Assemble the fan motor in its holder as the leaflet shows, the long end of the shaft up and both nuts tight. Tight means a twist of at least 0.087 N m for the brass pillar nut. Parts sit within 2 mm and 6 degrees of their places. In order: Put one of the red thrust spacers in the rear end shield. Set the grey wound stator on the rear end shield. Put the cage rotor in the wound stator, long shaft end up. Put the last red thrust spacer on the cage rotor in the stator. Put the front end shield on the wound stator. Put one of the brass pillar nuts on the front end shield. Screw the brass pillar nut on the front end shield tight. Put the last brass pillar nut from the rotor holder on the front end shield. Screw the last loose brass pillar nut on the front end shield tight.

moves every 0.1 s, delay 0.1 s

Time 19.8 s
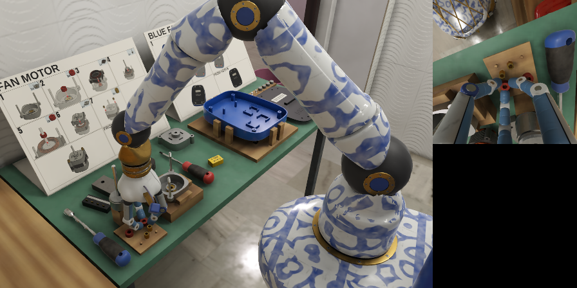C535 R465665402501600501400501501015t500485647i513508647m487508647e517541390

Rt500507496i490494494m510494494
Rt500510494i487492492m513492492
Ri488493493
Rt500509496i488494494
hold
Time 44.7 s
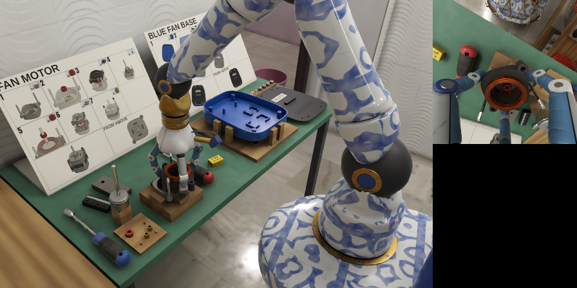C535 R484650425501600500431500427075t500454646i539523646m461523646e537530401

R500477500
R500477500
R500479500500501500500
R497483500500506500500
R496488500500512500500
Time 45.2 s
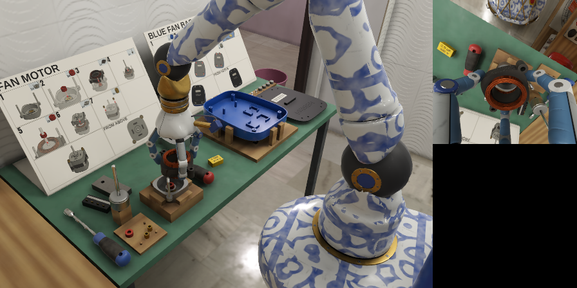C535 R484639425500600500430500429075t500454646i539523646m461523646e542527397

R495493500500518500500
R495495500500524500500
R496497499500526500500
R497498499500527500500
R496498500499527500500
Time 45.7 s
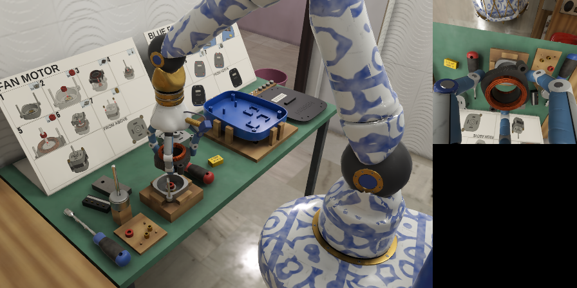C535 R481637425501600500407500463075t500454646i539523646m461523646e540527396

R495498500499525500500
R496498500500516500500
Ri472482491m527483491
hold
R501498500
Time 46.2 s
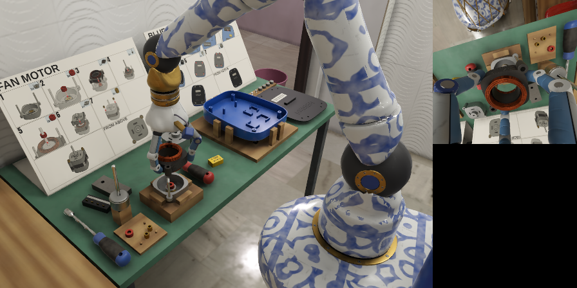C535 R479637425501600499400501492075t500453646i539523646m461523646e539528395

hold
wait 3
R500499500500501500500
R500501499
R499503499500501500500
R500503499
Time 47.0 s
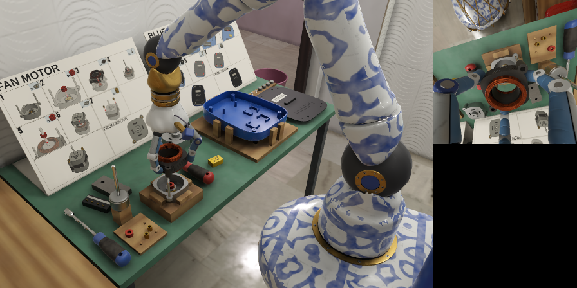C535 R479638424501600499400501493075t500453646i539523646m461522646e538528395

R500502500500501500500
R501503500
R500503500
R500503500
R500501500
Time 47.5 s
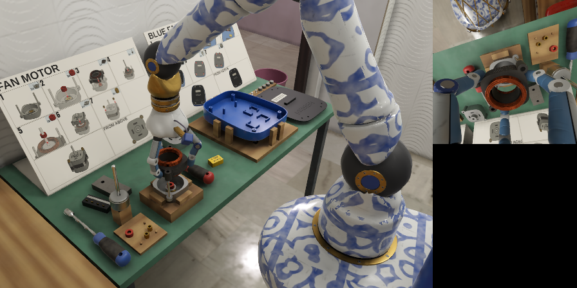C535 R479641424501600499400501494075t500453646i539523646m461522646e537529396

hold
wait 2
Ri473481491
R501503500
R501511500501500499500
R500518500
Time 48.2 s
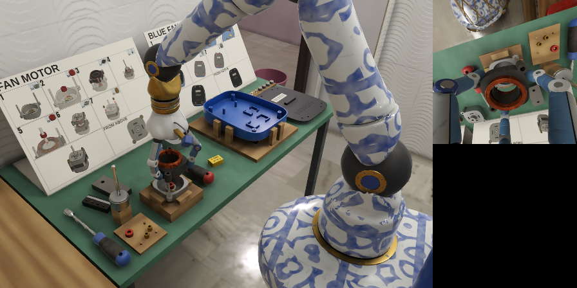C535 R479643424501600499400501494075t500453646i539522646m461522646e535530396

R500521500
R500519500
R501513500
R501507499
hold
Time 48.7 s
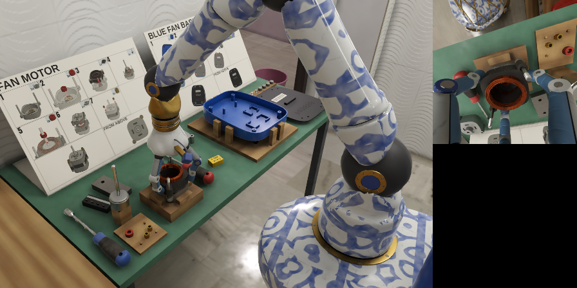C535 R479654425502600500400502494075t500453646i539522647m461522646e530534399

hold
R500499500t500518497i479486494m521487495
Rt500506499i493495499m507495499
Rt500499500i501500500m499500500
Rt500499500i501501500m499501500
Rt500499500i501501500m499501500
Rt500498500i501501500m498501500
Rt500495500i505503500m494503500
Rt500495500i505503500
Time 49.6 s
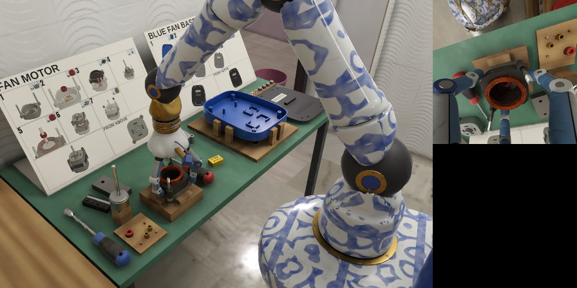C535 R479654424502600500400502494082t500450647i542523647m459524646e530534399

Rt500498500m496502500
hold
R500495500i500501500
R500487500
R500477500
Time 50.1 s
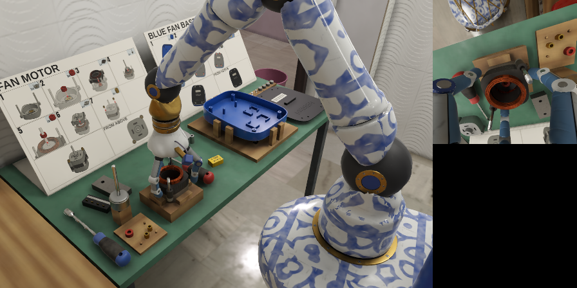C535 R479652424502600500400502494091t500447647i546526647m454526646e531532398

R499469499m501500500
R495463497t500506500i495497500m506497500
R490459494t500512500i490494500m510494500
R483460489t500512500i490494500m510494500
R476465484499500500500t500512500i490494500m510494500
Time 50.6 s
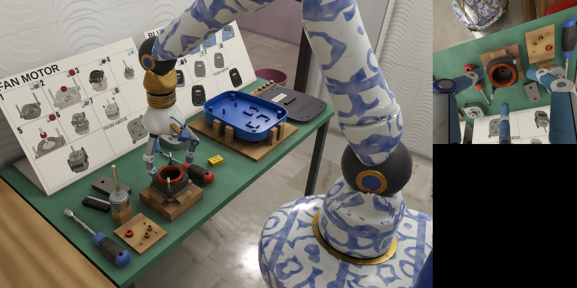C535 R476633422501600500400501494076t500455647i540523647m461523646e539527393

R469473480t500512500i490494500m510494500
R465482477t500512500i489494500m510494500
R463489476500499501500t500512500i489494500m510494500
R465494477t500512500i489494500m510494500
R473500482t500501500i498498500m502499500
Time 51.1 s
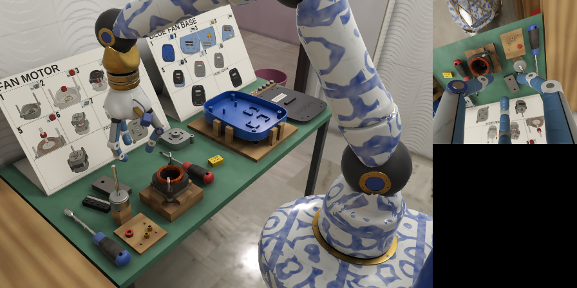C535 R458621411501600500400501493041t500473647i525515647m475514647e530531390

R483507489t500507497i491494496m509495496
R493507495t500503500i497498500m502499500
R498503498i496498500m503498500
Rm501500502
Rt500504499i495497498m505497499
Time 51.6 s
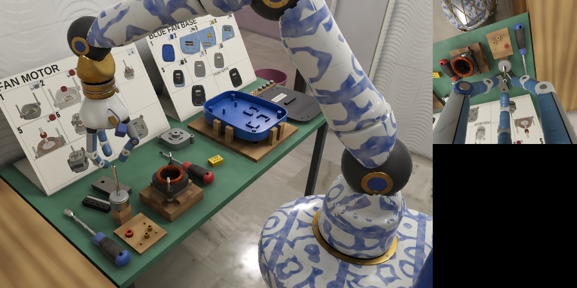C535 R452623406501600500400501493027t500479647i518510646m481511646e527534390

Rt500501500i500500501m500500501
Rm501500500
Ri502501501
Rt500499500
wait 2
R500501501
R500507501
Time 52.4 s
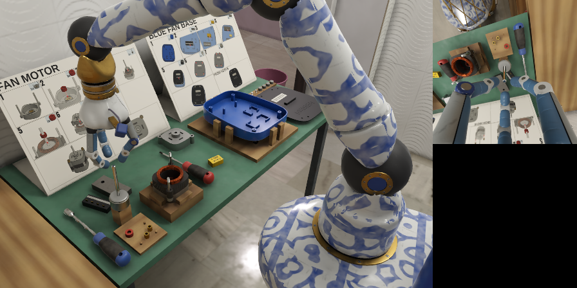C535 R452624407500600500400500493024t500480646i517510647m483510646e527534390

R500514500
R500521500
R501526500
R501528500
R500527500
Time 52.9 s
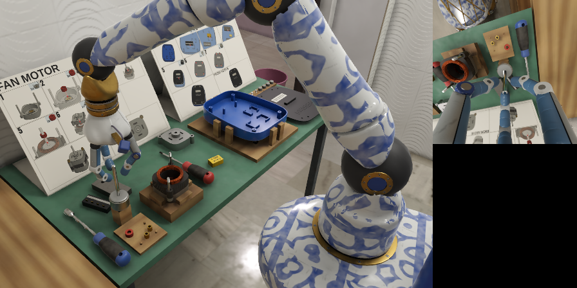C535 R452636407501600500400501493024t500480646i518510647m483510646e523537391

R500522500
R500515500t500502500i498499500m502499500
R501508500500500500500t500505500i496498500m504497500
R501503500
Rt500505500i496498500m504497500
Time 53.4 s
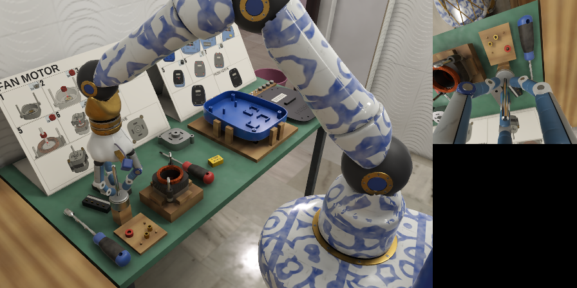C535 R452643407501600500400501493017t500484646i515509647m486508646e520539392

Rt500505500i496497500m504498500
Ri496497500m504498500
Rt500505500i495497500m504498500
Rt500505500i495498500m504497500
Rt500505500i495498500m504497500
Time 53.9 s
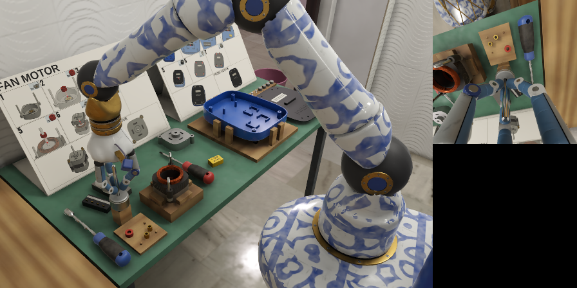C535 R452643407501600500400501493006t500490647i510505647m490506647e520539392

Rt500501499i497499498m502499499
Rt500504497i493496496m506497496
Rt500507495i490494493m509495493
Rt500507496i491494494m509495494
Rm508495496
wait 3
R500492500
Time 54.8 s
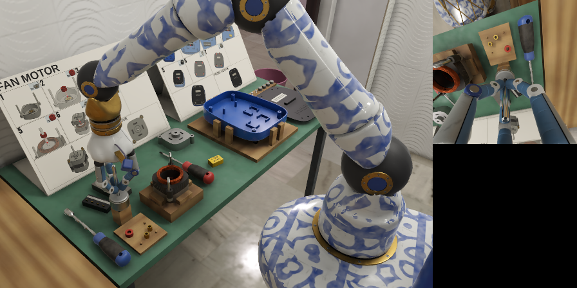C535 R452643407501600500400501493004t500491646i509505646m492505647e520539392

R500483500
R500477500
R500474500
R502472501
R504471503
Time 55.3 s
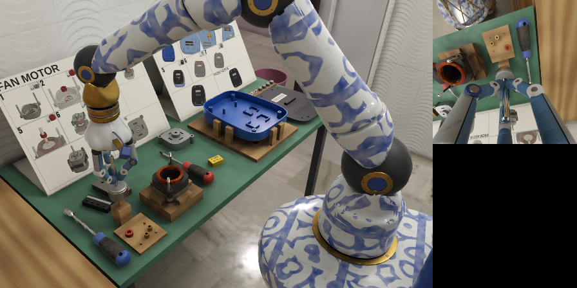C535 R452633407501600500400500493004t500491646i509505647m492505647e525535391

R510473507
R517476512
R522481515500501500500
R525485516
R526490517
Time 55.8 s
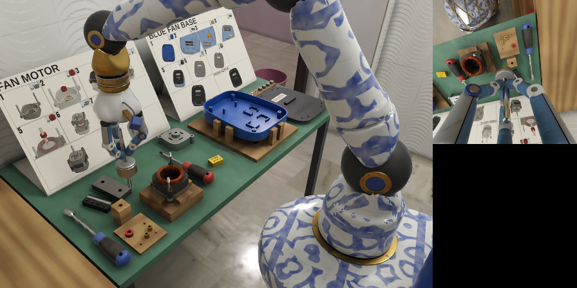C535 R460621412500600500400500494004t500491646i509505646m492505647e535529391

R527493518
R527495518
R527497518
R524503516
R519509513
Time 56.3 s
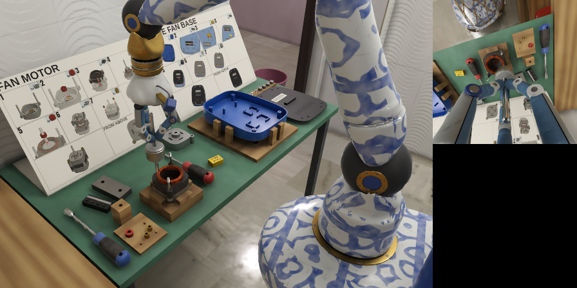C535 R475619422500600500400500494004t500491646i509505646m492505647e544525391

R511516507
R504520502
R500520500
R500517500
R500509500
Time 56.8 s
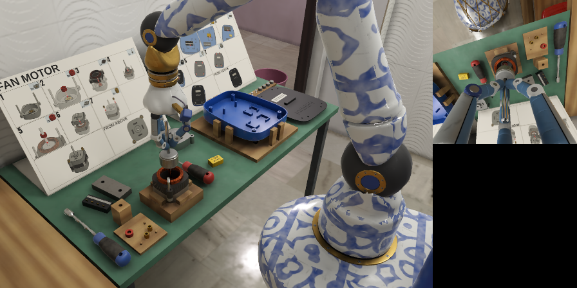C535 R479629425501600499400501494004t500491646i509505647m492505647e542526393

Rt500506497i492495495m509495494
hold
hold
hold
hold
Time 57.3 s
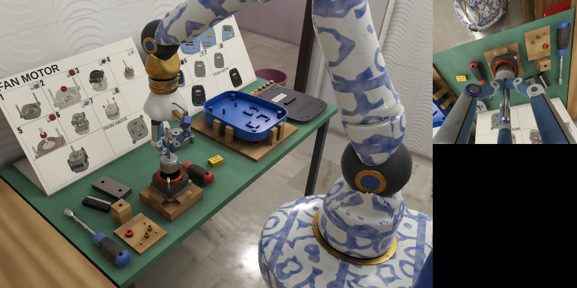C535 R479630425500600500400500494004t500491646i509504647m492505646e541526394

hold
hold
hold
hold
hold
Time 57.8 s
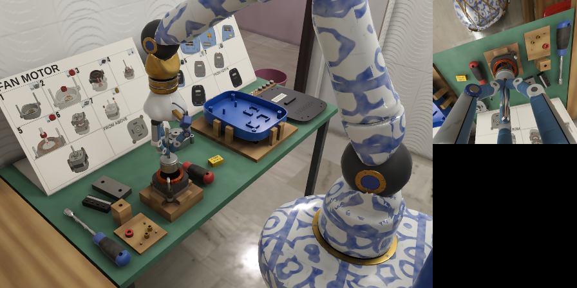C535 R479630425500600500400500494004t500491646i509504647m492505646e541526394

hold
hold
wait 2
R500500500500501500500
R500502499
R500504499
